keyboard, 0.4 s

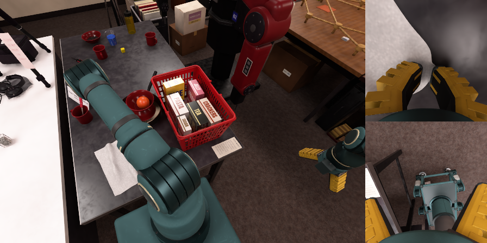R 449 567 191, 0 100 0, 42 0 -91, 87. L -155 842 298, 0 100 0, 99 1 -14, 14. Camera 1615, 0 82 57, 100 0 0

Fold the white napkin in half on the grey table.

L> x8
